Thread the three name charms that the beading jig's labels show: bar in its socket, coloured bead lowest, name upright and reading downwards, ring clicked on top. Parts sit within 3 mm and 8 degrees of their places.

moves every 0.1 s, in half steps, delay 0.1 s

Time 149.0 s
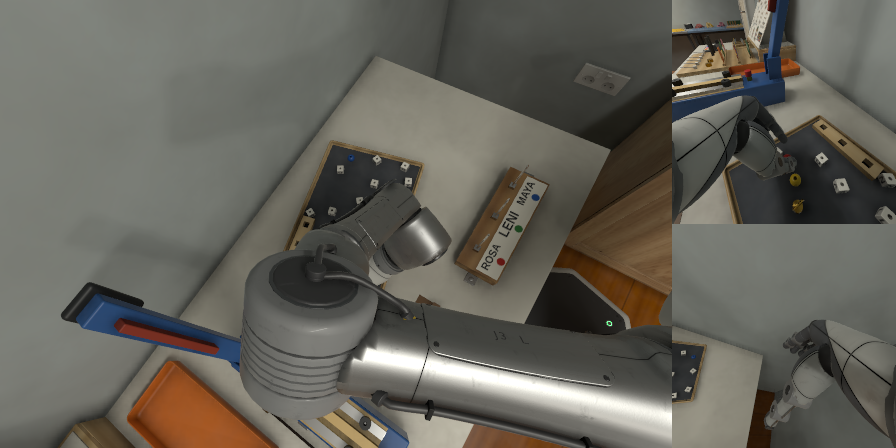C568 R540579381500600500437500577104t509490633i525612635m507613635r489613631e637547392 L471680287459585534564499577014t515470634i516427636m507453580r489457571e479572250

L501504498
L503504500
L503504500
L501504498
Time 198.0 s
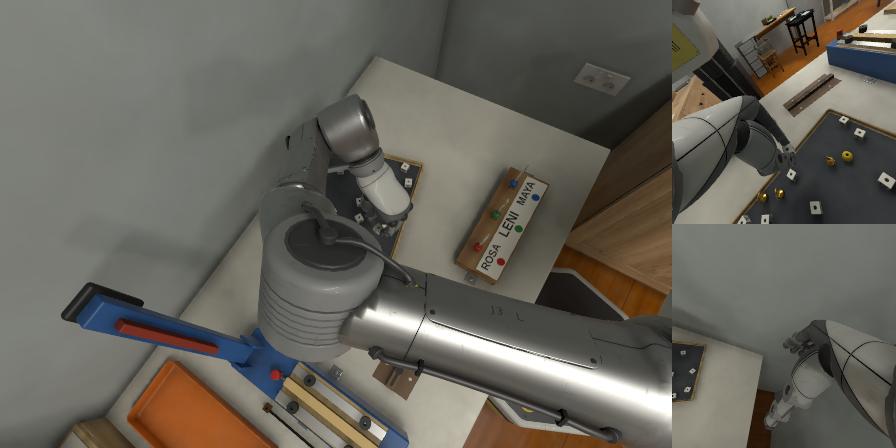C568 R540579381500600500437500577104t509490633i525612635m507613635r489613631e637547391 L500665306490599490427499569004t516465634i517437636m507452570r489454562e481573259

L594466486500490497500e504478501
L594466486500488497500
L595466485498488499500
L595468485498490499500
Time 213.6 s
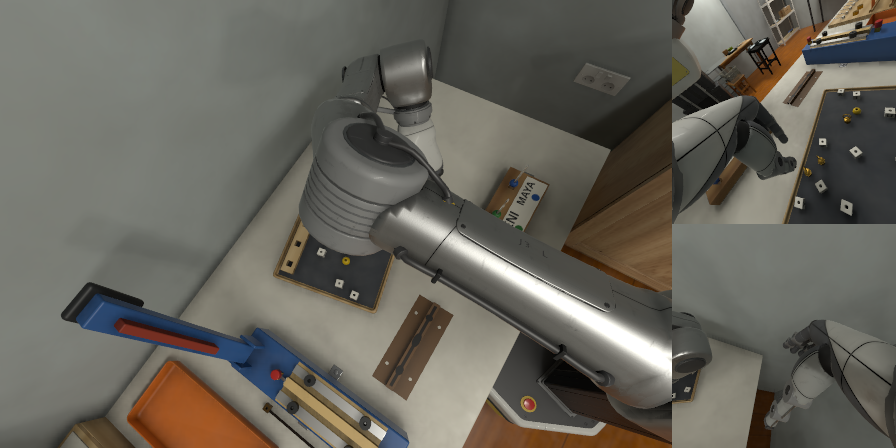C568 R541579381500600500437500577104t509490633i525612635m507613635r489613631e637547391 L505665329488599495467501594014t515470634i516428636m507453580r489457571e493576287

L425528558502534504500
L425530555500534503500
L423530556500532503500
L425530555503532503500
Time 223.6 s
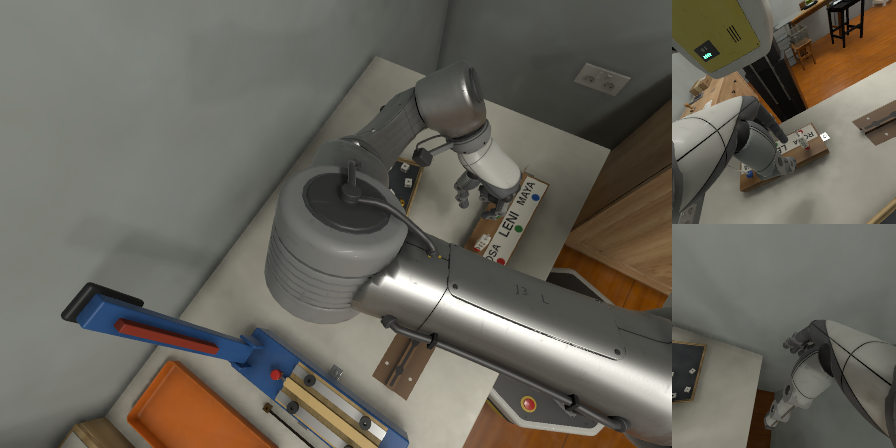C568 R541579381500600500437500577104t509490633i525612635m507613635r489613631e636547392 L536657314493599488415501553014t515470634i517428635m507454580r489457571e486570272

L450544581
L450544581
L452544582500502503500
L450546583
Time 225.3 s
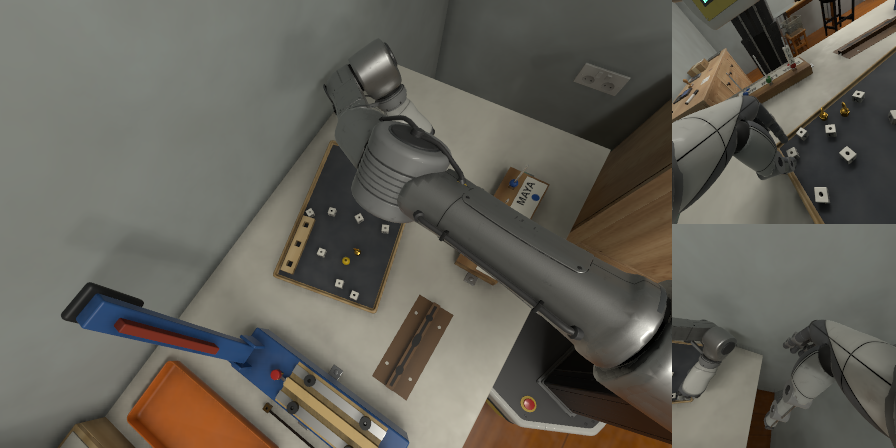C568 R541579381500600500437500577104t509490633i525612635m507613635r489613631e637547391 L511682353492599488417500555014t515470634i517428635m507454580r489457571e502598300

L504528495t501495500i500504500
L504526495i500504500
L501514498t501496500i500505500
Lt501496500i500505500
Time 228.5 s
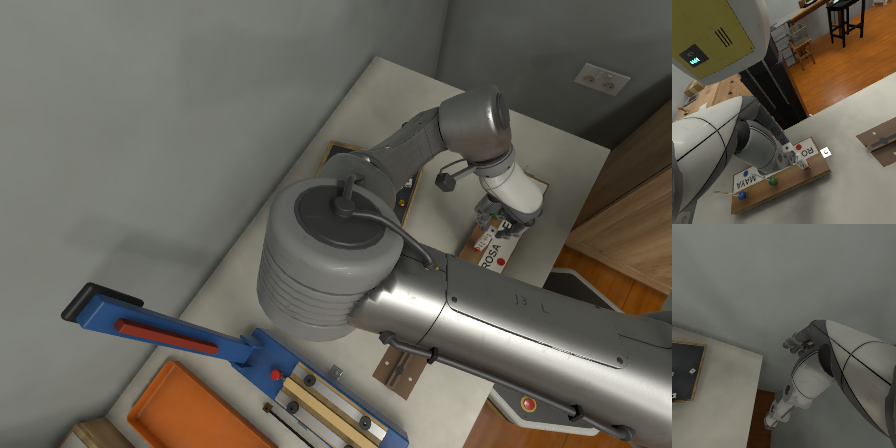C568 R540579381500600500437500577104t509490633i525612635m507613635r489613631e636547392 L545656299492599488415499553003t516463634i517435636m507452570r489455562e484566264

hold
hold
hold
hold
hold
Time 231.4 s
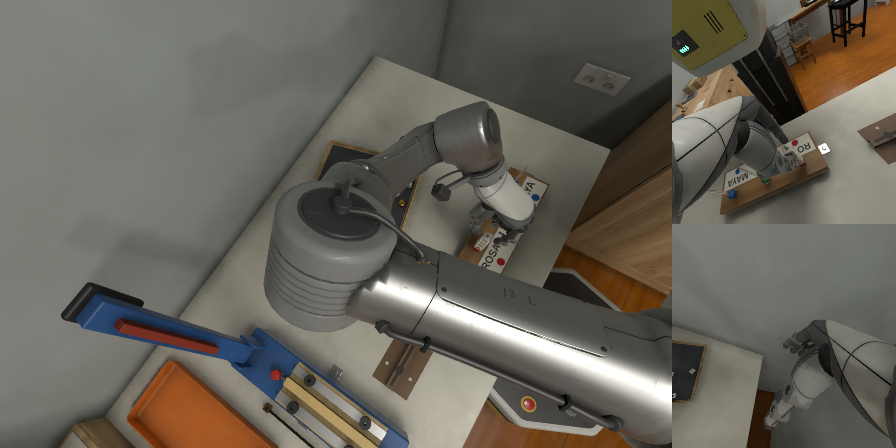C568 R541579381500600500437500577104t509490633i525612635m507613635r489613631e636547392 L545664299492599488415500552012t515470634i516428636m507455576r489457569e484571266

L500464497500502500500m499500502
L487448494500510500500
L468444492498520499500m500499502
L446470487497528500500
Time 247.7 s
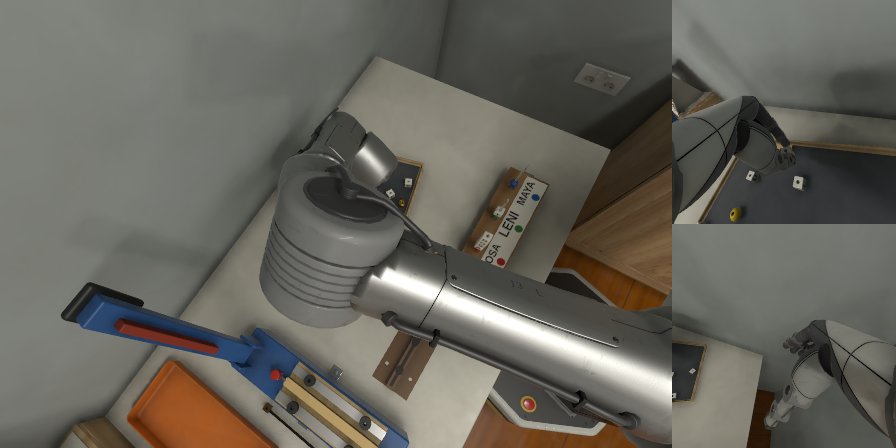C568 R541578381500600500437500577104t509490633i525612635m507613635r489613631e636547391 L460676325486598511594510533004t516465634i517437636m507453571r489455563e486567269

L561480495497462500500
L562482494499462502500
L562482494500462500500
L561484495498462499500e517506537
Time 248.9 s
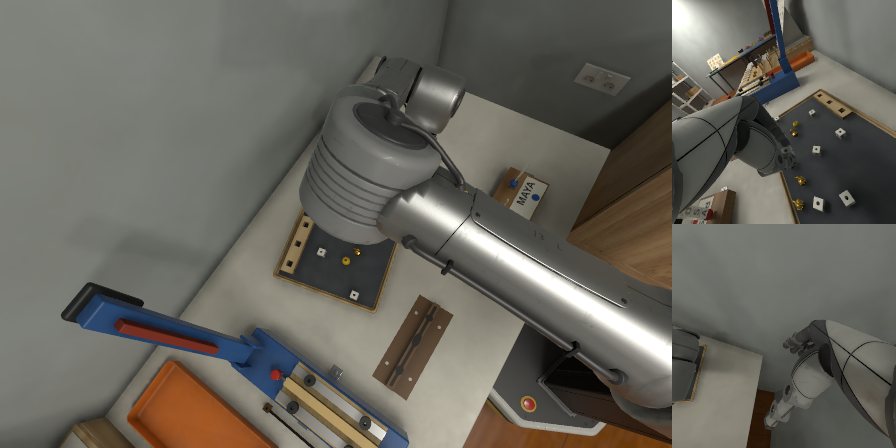C568 R541579381500600500437500577104t509490633i525612635m507613635r489613631e636547392 L499665322483599496537510592004t516465634i517437636m507452569r489455562e493569285

L560486492500462500500
L561484495498462499500
L559484494500462497500
L559484494501462498500
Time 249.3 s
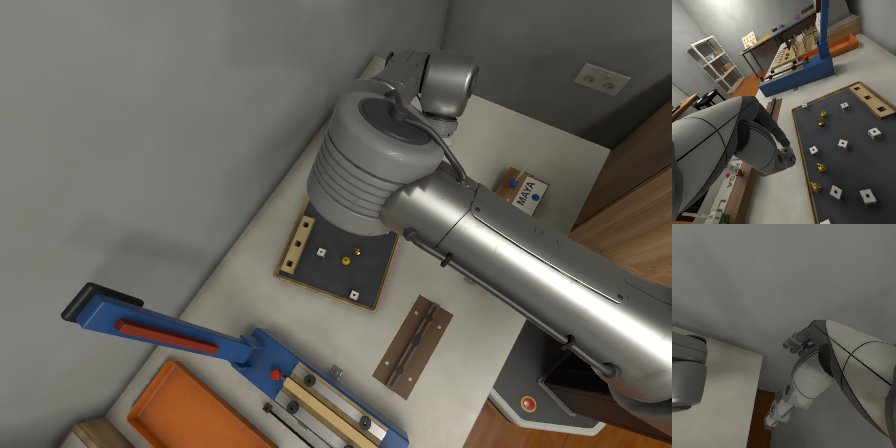C568 R541579381500600500437500577104t509490633i525612635m507613635r489613631e637547392 L511661320485598491510510599004t516465634i517437636m507452569r489455562e494570287

L559486494500462500500
L560486492498462499500
L560484492501462498500e502506504
L560484492501462498500
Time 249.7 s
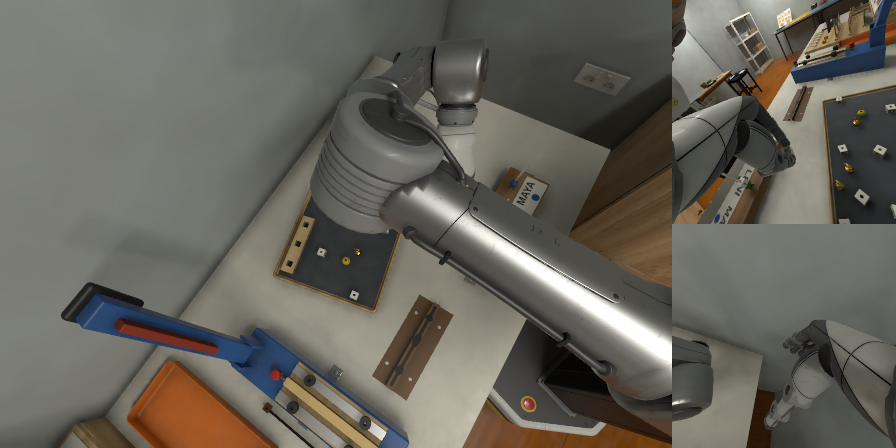C568 R541579381500600500437500577104t509490633i525612635m507613635r489613631e637547392 L524658319488598488482510598004t516465634i517437636m507452569r489455562e495571288

L559484491500462500500
L558486493500462497500
L559486494500462497500
L560488492501462498500
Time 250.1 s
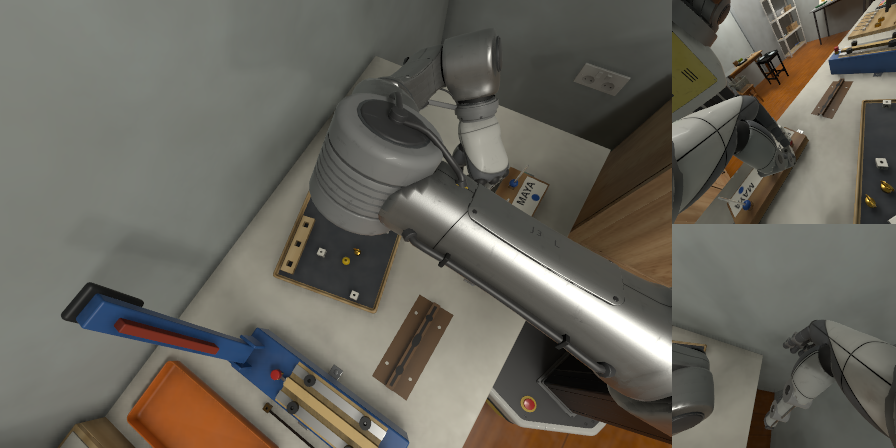C568 R541578381500600500437500577104t509490633i525612635m507613635r489613631e636547392 L537655318491598485456510589004t516465634i517437636m507452569r489455562e494571287

L560488492501462498500
L560490492501460498500
L560496492500460500500e495504493
L555504493500462497500e495506493
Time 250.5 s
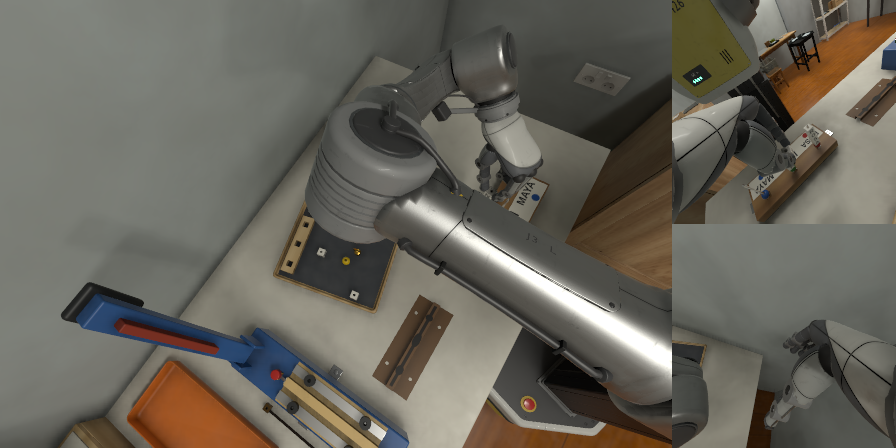C568 R541579381500600500437500577104t509490633i525612635m507613635r489613631e636547392 L550653317496599483432509573004t516465634i517437636m507452569r489455562e493571285

L539512496500468497500e489512488
L521518496501472498500
L510514498501484498500
L503504497501494498500
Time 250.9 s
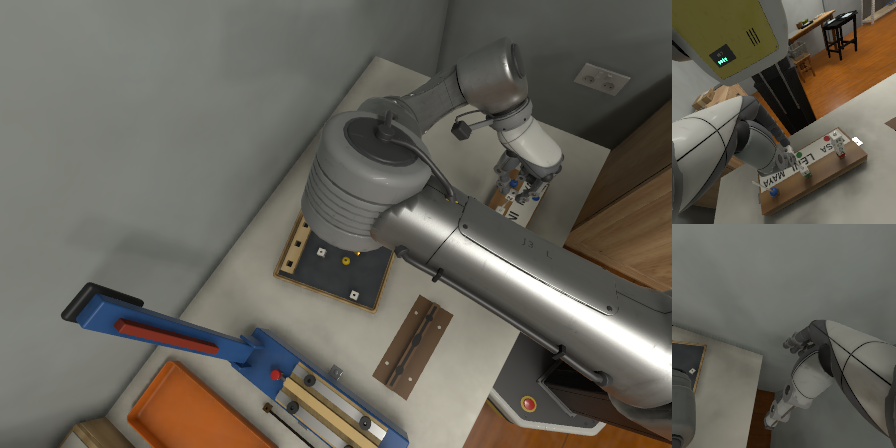C568 R541579381500600500437500577104t509490633i525612635m507613635r489613631e636547392 L557656316500598483418510556004t516465634i517437636m507452569r489455562e491573283

hold
hold
hold
hold
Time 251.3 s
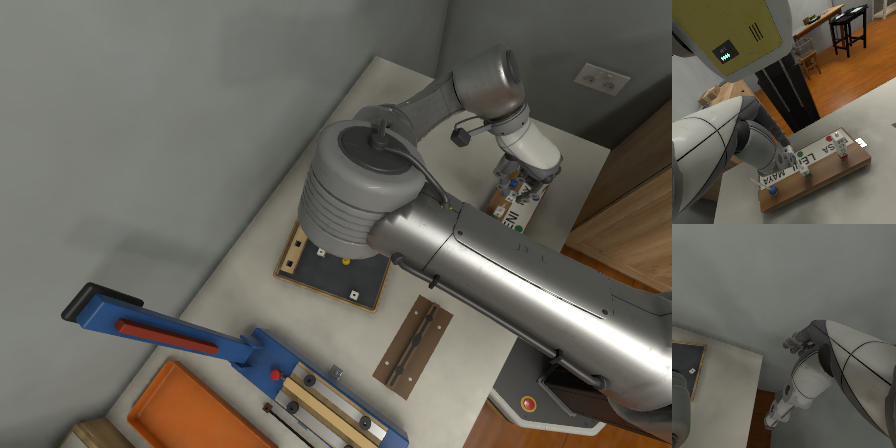C568 R541579381500600500437500577104t509490633i525612635m507613635r489613631e636547392 L557656316501599483417510555004t516465634i517437636m507452569r489455562e491573282

hold
L501504498500496500500
L503508500500494500500
L501510498
L501510498
L501506498
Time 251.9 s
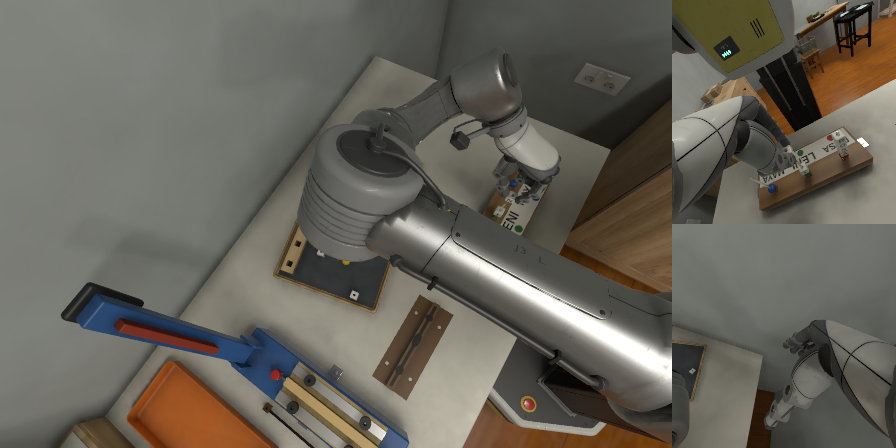C568 R541579381500600500437500577104t509490633i525612635m507613635r489613631e636547392 L557658316501599483416510553004t516465634i517437636m507452569r489455562e490575282

hold
hold
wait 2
L501534498t501496499i501504499
L501566498t500499500i500501500
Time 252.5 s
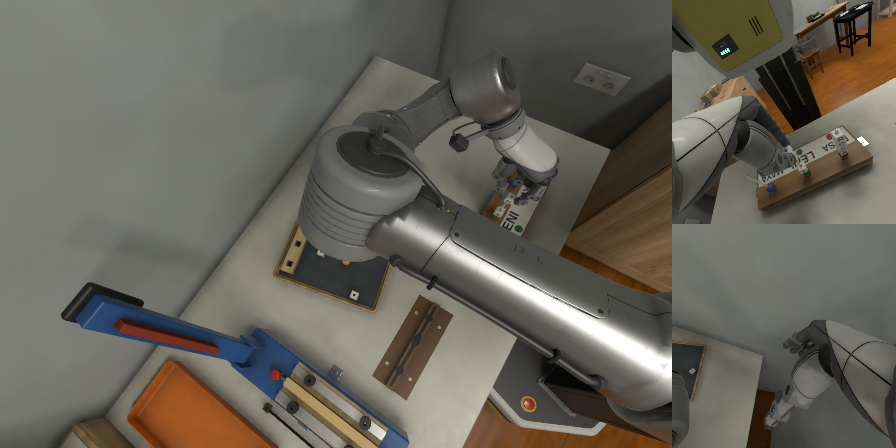C568 R541578381500600500437500577104t509490633i525612635m507613635r489613631e636547392 L557659316501599483416510553004t516465634i517437636m507452569r489455562e490577283

L501562498t500501500i500499500
L501540498t500501500
L503520497t500501500i500499500
Lt500501500i500499500
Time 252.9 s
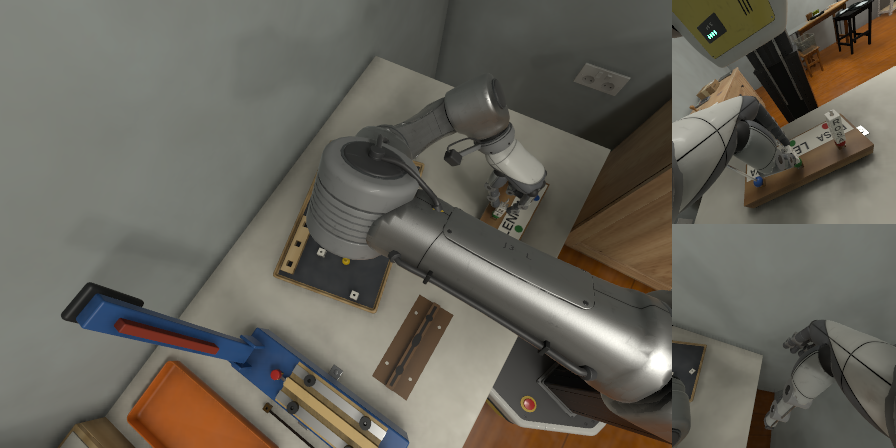C568 R540579381500600500437500577104t509490633i525612635m507613635r489613631e636547392 L557671316501598483416510553007t516467634i517436636m507452569r489455562e491584285

Lt499505500i499494500m500500501
Lt499506499i499492499m500501505r500501504
Lm500500505r500501506
Lt500501500i500497500m500501507r500502507
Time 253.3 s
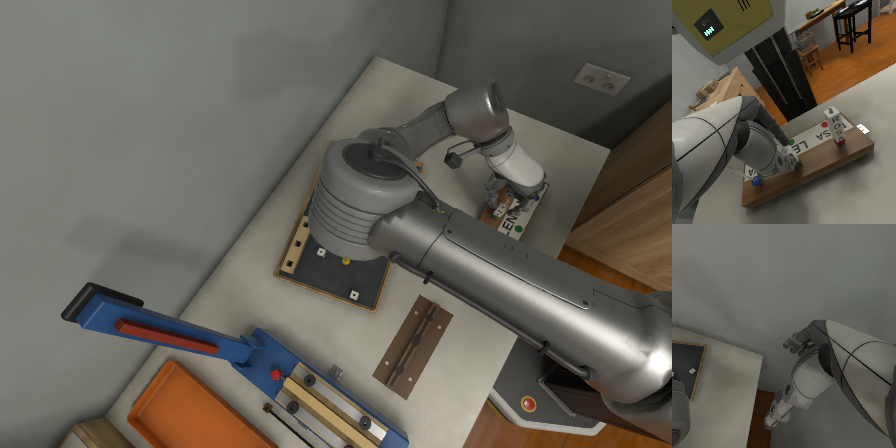C568 R541578381500600500437500577104t509490633i525612635m507613635r489613631e636547392 L557671316501599483416510553014t515471634i517430636m507452572r490455564e491584285

L501494498t500499500m500501505r500501505
L501480498m500501504r500500503
L501462498500498500500m500500502r500500502
L501440498500490503500i499501499m500500502
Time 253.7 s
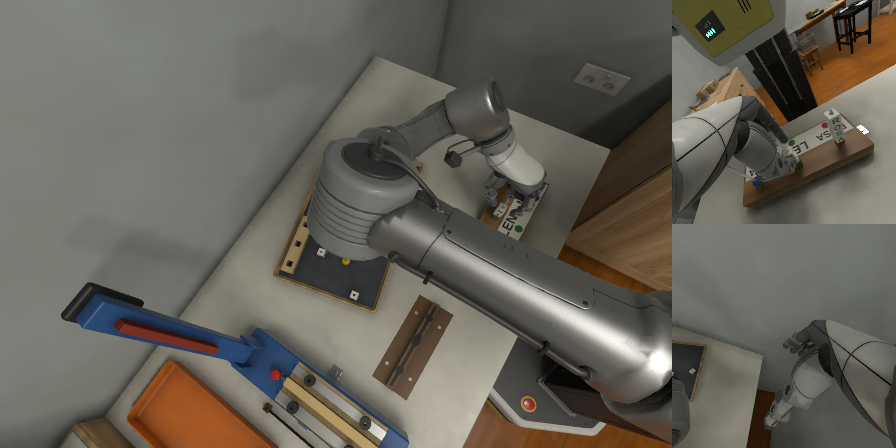C568 R541579381500600500437500577104t509490633i525612635m507613635r489613631e636547392 L557668316501599483416510553014t515471634i517428636m507453578r490456570e490581284

L497426500500480503500
L475432508500472503500
L452454515499468502500
L434488521499468502500
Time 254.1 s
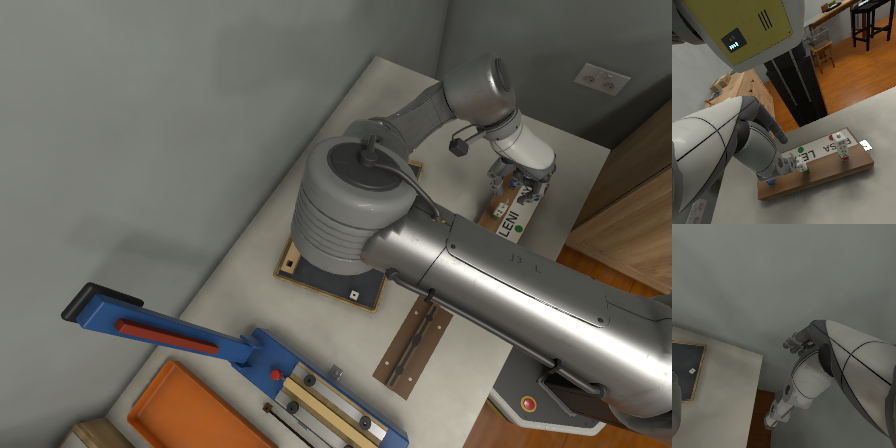C568 R541578381500600500437500577104t509490633i525612635m507613635r489613631e637547392 L554655318502599484408508539014t515471634i516429635m507453580r490457571e487572274

L424518523500468503500
L423534525500466503500e486514470
L426536525501466506500e487518474
L427536523501468506500e488526477
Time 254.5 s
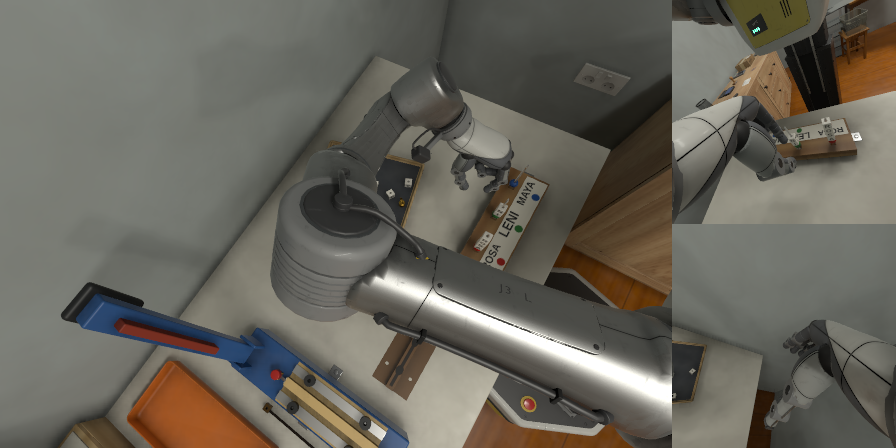C568 R540579381500600500437500577104t509490633i525612635m507613635r489613631e636547392 L537659323505599484401507514014t515471634i516429635m507453580r490457571e483575266

L427538523502468504500e490526481
L427538523502466504500e491528485
L427538526501466506500
L429538524501466506500
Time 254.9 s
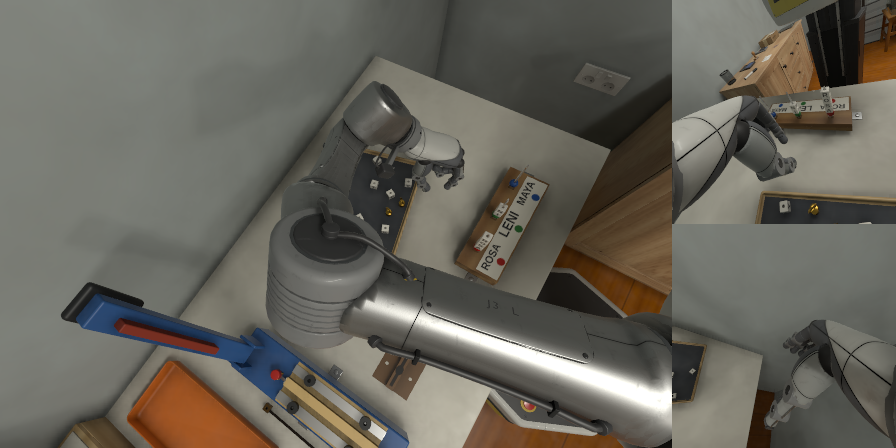C568 R541578381500600500437500577104t509490633i525612635m507613635r489613631e637547392 L520667328506599485401504489014t515471634i516429635m507453580r490457571e481581262

L429538524502468504500
L433542523502468504500
L444546519501468506500
L463542514501470506500
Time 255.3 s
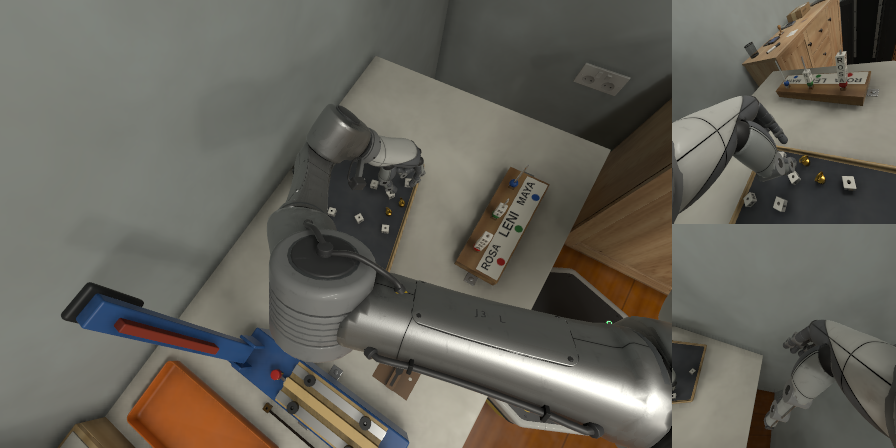C568 R540579381500600500437500577104t509490633i525612635m507613635r489613631e637547392 L505676333507599486407502464014t515471634i516429635m507453580r490457571e480588260

L484532507502476504500
L496516502
L503502500502496501500
hold
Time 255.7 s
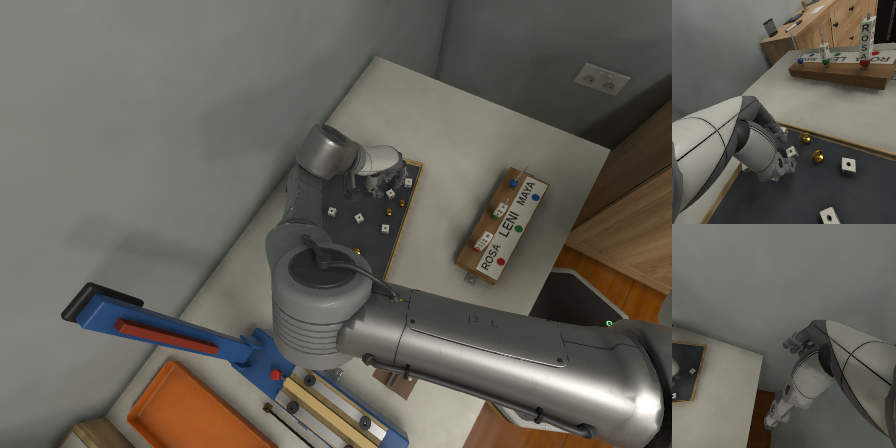C568 R540578381500600500437500577104t509490633i525612635m507613635r489613631e637547392 L500682335507599488412500452014t515471634i516429635m507453580r490457571e479590258

hold
hold
hold
hold
L504514501500502500500t500498500i500502500
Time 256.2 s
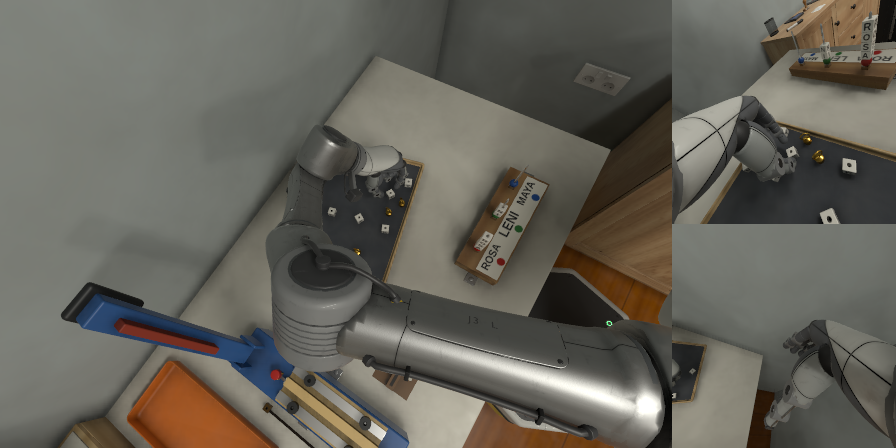C568 R540579381500600500437500577104t509490633i525612635m507613635r489613631e636547392 L501682335507599488413500451014t515471634i516429635m507453580r490457571e479590258

L506530502500504500500t500497500i500504500
L504526501t500497500
L503514500t500497500i500504500
Lt500497500i500504500
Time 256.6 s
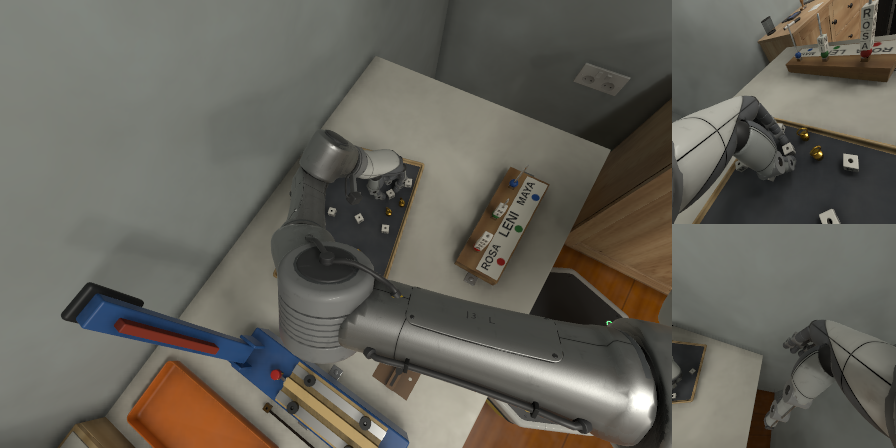C568 R540579381500600500437500577104t509490633i525612635m507613635r489613631e636547392 L501688335507599488412500453009t516468634i516432635m507453580r490457571e480594260

Li500504500
Lt500497500i500504500
Lt501497500i501505500
Lt500501500i500501500
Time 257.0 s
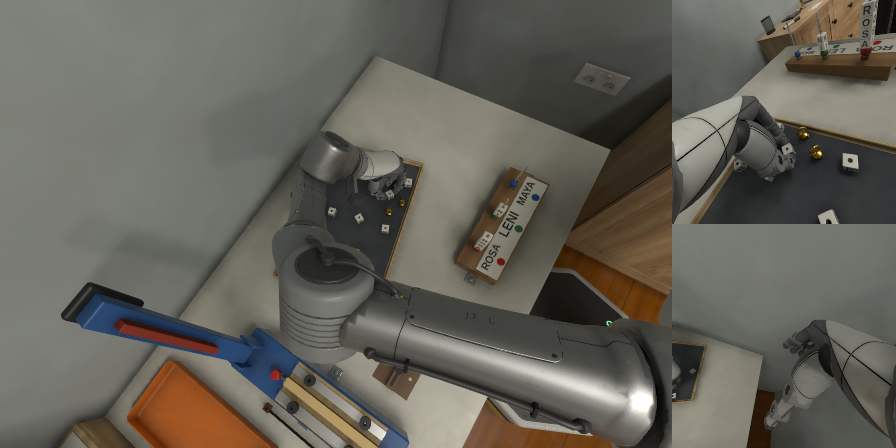C568 R540578381500600500437500577104t509490633i525612635m507613635r489613631e637547392 L501688335507599488412500453005t516466634i517436636m507453580r490457571e480594260

Lt500496499i501505498m500500499r500500499
Lt500494498i501506497m500500496r500500497
L501492498t501493498
L503482500500502500500t501492498r500500497
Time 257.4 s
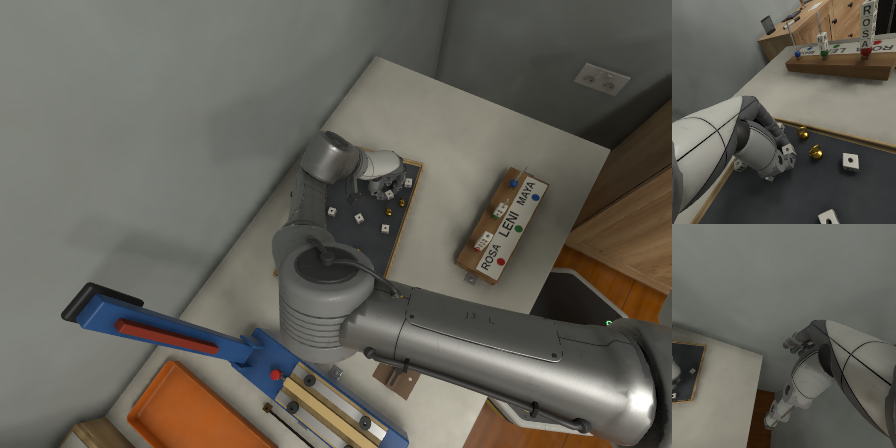C568 R540579381500600500437500577104t509490633i525612635m507613635r489613631e636547392 L501688335507599488412500453004t516466634i517437635m507453577r490457569e480594260

L507466498500512500500t501493499i501506499m500500497r500500497
L517452495500522500500m500500497r500500497
L537440489499530502500m500500497r500500497
L560434480499534502500m500500497r500499497
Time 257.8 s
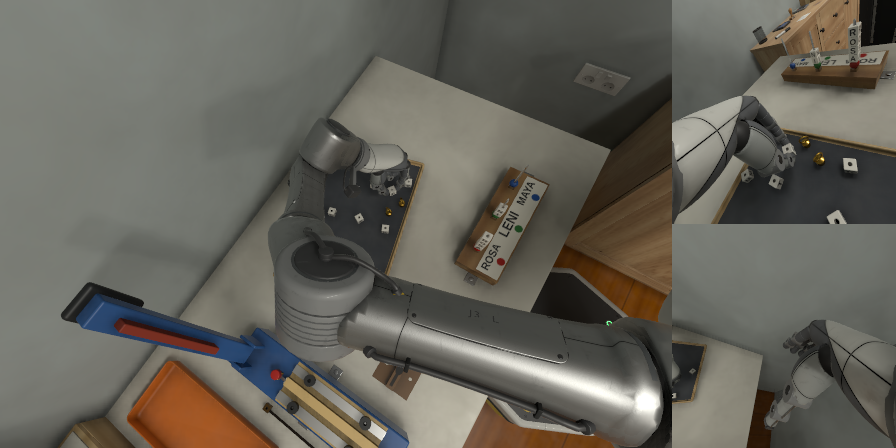C568 R540579381500600500437500577104t509490633i525612635m507613635r489613631e637547392 L505678334505599487406500466004t516465634i517437636m507453574r490457565e480588261

L578438473500536500500
L586446470498538499500m500500497
L589450469498538499500m500499498r499499499e513462526
L592452469498538499500
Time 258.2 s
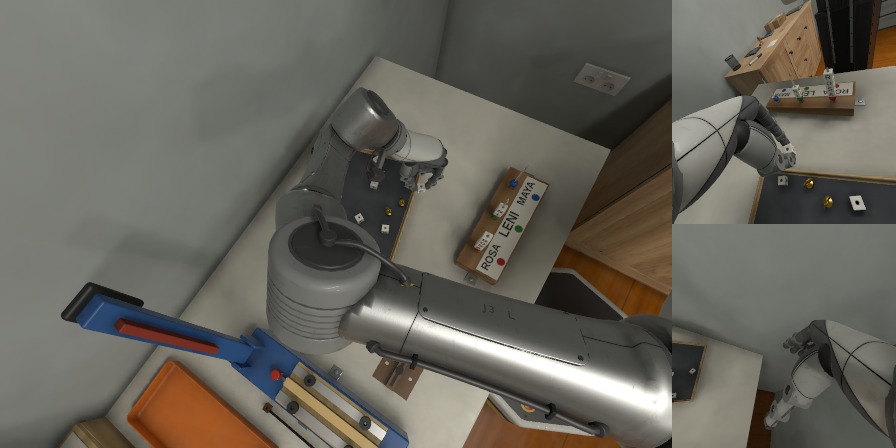C568 R540579381500600500437500577104t509490633i525612635m507613635r489613631e636547392 L522666328500599487400500494004t516465634i517437636m507453570r489456563e482578263

L592452469498536499500
L592452469498536499500
L595456466498538499500
L595462466498538499500
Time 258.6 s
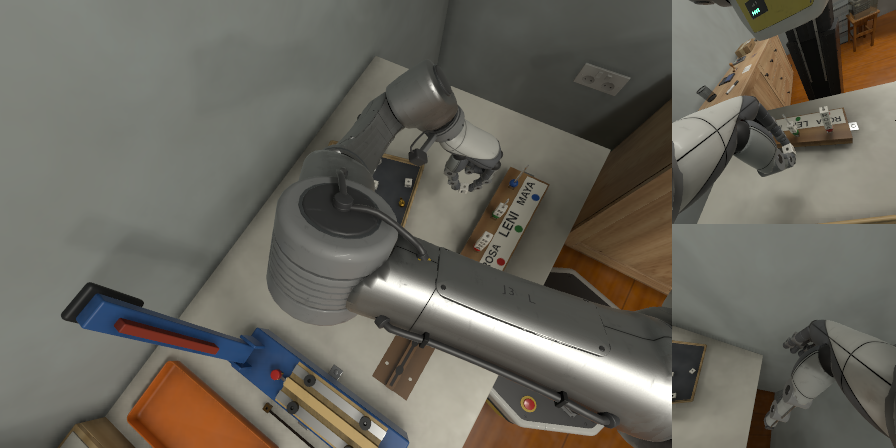C568 R541578381500600500437500577104t509490633i525612635m507613635r489613631e636547392 L542656322497599487402499522004t516465634i517437636m507452570r489455563e485570269

L585478471498538499500
L571496476498536499500
L547510484498532499500
L525516492498526499500
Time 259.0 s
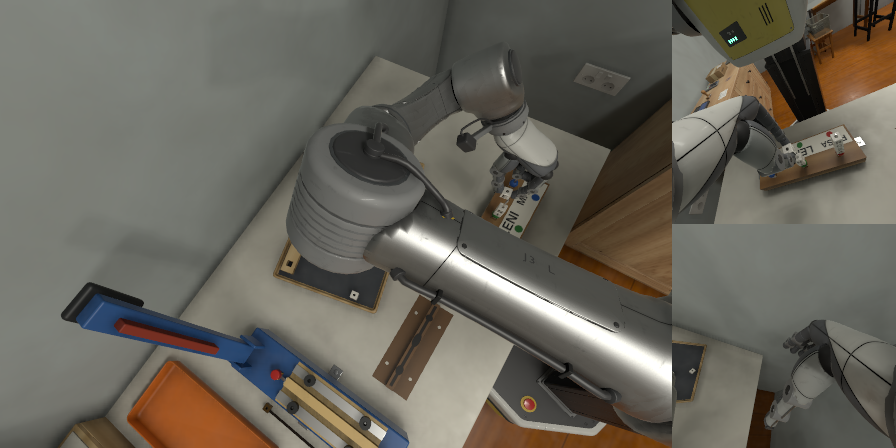C568 R541579381500600500437500577104t509490633i525612635m507613635r489613631e636547392 L556655317493599488412500547004t516465634i517437636m507452570r489455563e490569280

L509512495498514499500
hold
hold
hold
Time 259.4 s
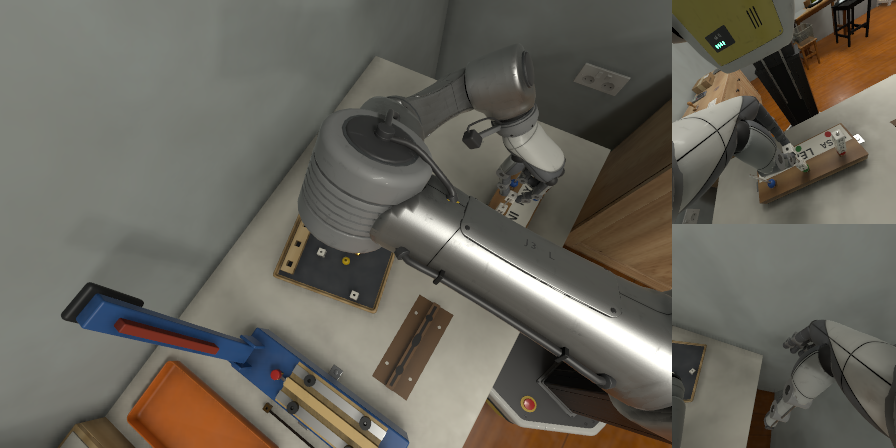C568 R541579381500600500437500577104t509490633i525612635m507613635r489613631e636547392 L557656316493599487415501553004t516465634i517437636m507452570r489455563e492570283

hold
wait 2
L503502500
L503506500502498501500
L503510500
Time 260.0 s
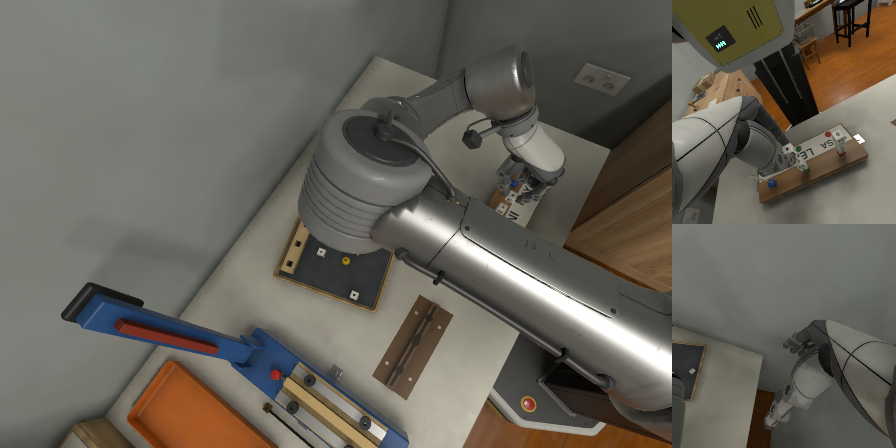C568 R541579381500600500437500577104t509490633i525612635m507613635r489613631e636547392 L558657316493599487415501552004t516465634i517437636m507452570r489455563e492571283

L501510498
L501506498
L501502498
hold
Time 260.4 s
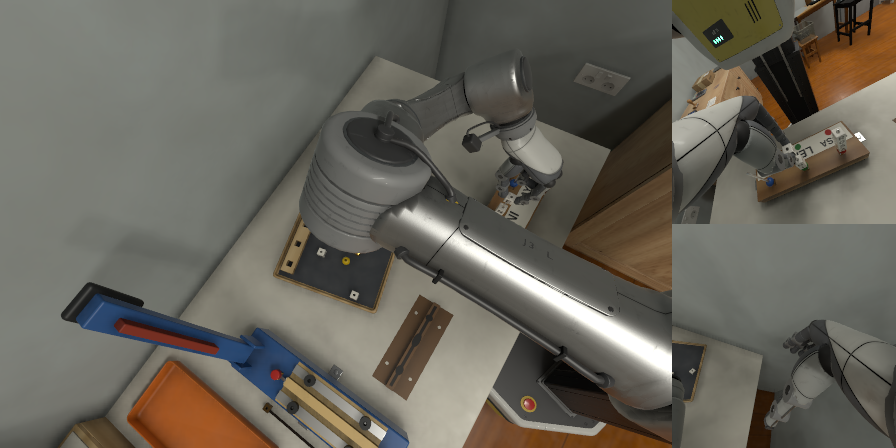C568 R541579381500600500437500577104t509490633i525612635m507613635r489613631e636547392 L558659317493599488415500552004t516465634i517437636m507452570r489455563e492572283

hold
hold
L501522498t501497499i500503499
L501544498t500501500i500501500e501526511
L501544498i500499500e503526513
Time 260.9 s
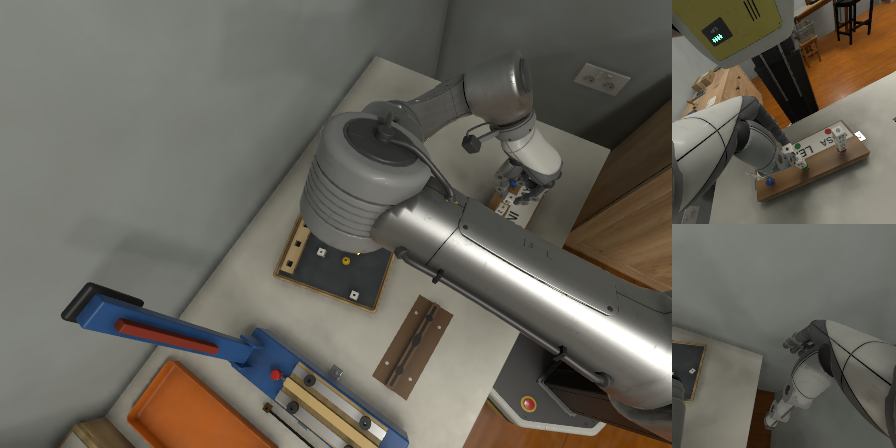C568 R541578381500600500437500577104t509490633i525612635m507613635r489613631e636547391 L558662317493599488415500552005t516465634i517437636m507452570r489455563e492575284

L501528498
L501512498t500501500i500499500
Li500498500
Lt499505500i499494500m500500501
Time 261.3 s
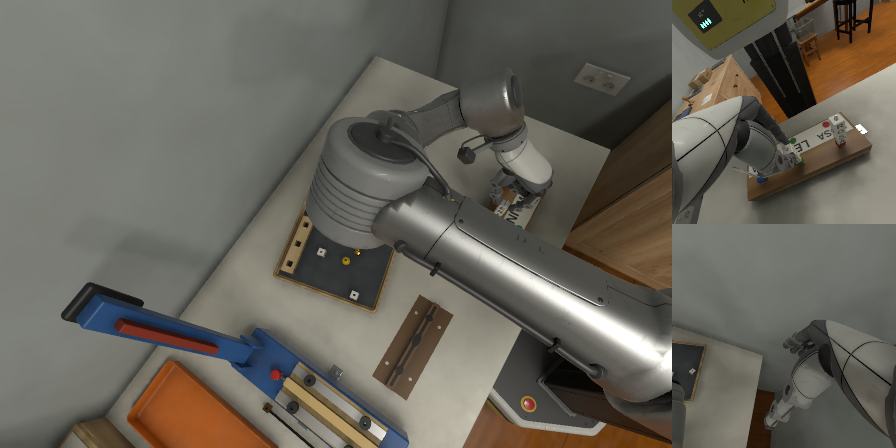C568 R541579381500600500437500577104t509490633i525612635m507613635r489613631e636547391 L558668317493599488415500552007t516467634i517436636m507452570r489455563e492577285

Lt499505500i499493500m500499503r500501504
Lt499503500m500499504r500501506
Lm499501507r501501506
L503496497t500499500m499502505r501501505
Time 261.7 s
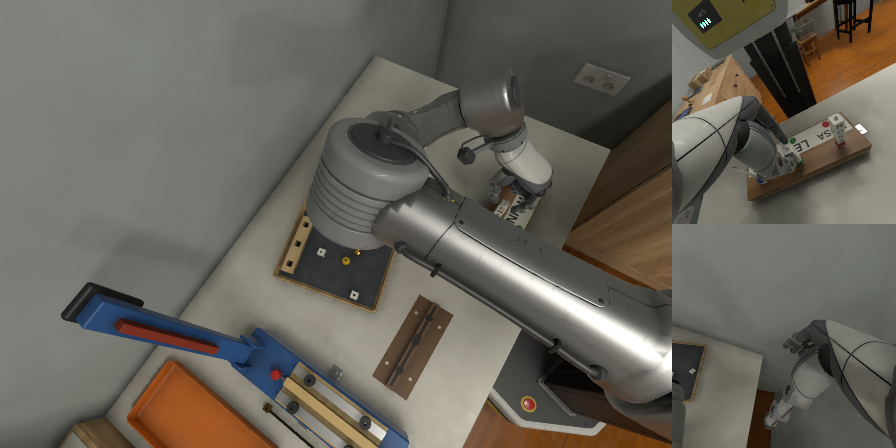C568 R541579381500600500437500577104t509490633i525612635m507613635r489613631e636547392 L558668317493599488415500552015t515471634i517429636m507451573r489456567e492577285

L503482497m500501504
L501462498m500500502
L497440500500510500500m500500502r500500501
L486428501500522500500m500500502
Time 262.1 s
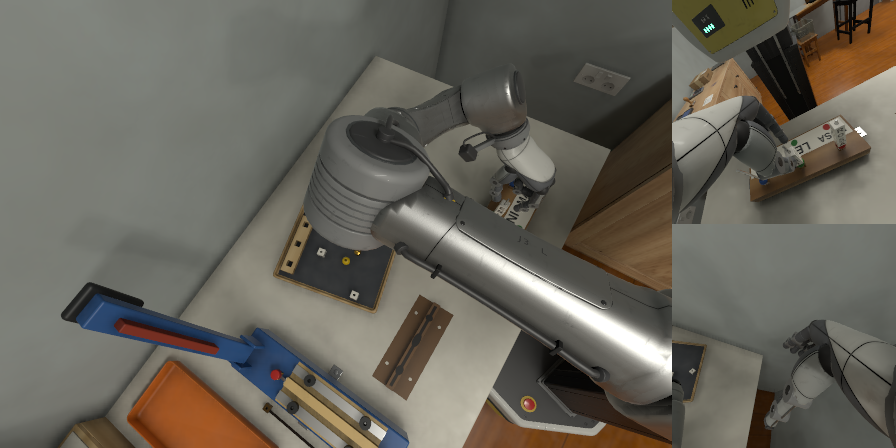C568 R541579381500600500437500577104t509490633i525612635m507613635r489613631e636547392 L557662316493599488415500553014t515471634i516428636m507453578r490457571e492572284

L453450503500530500500
L418482508500536500500
L398510508500538500500
L393524508499538502500
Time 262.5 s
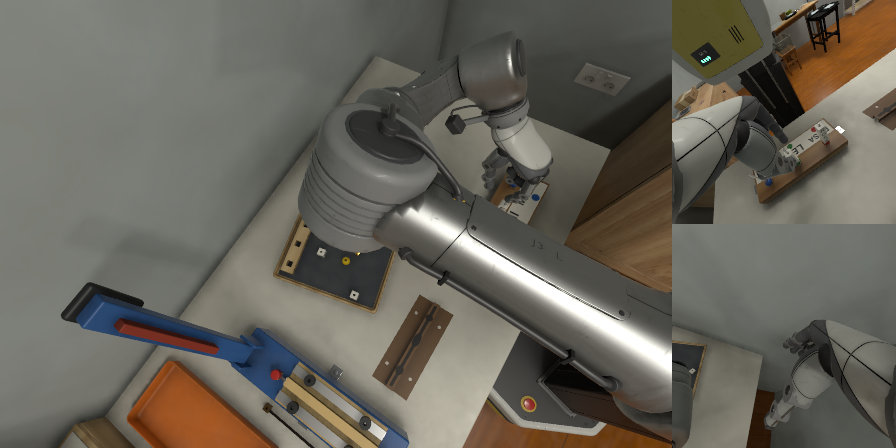C568 R541578381500600500437500577104t509490633i525612635m507613635r489613631e636547392 L545654318491599491430500571014t515471634i516428636m507453580r490457571e491569281

L396530508499538502500
L397532509499538502500e501512506
L397532509500538503500
L397532509499538504500
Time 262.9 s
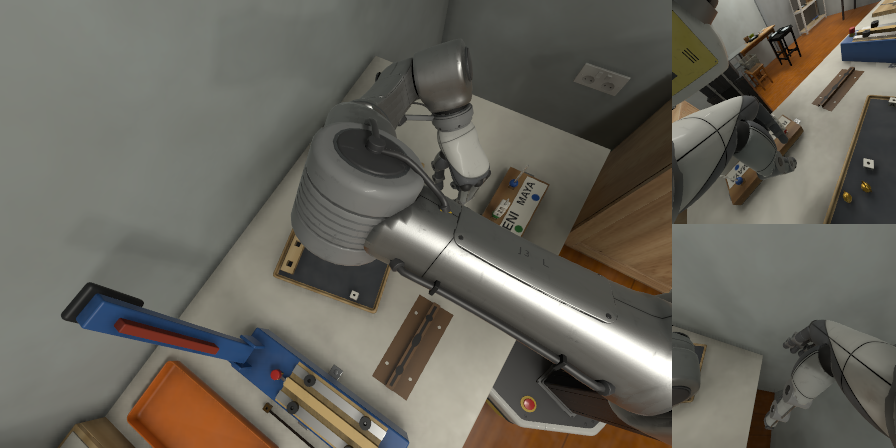C568 R541579381500600500437500577104t509490633i525612635m507613635r489613631e636547391 L522661320489599493452501588014t515471634i516428636m507453580r490457571e490572280

L396532508499538504500
L396532508500538503500
L396532508500538503500
L396532508500538503500
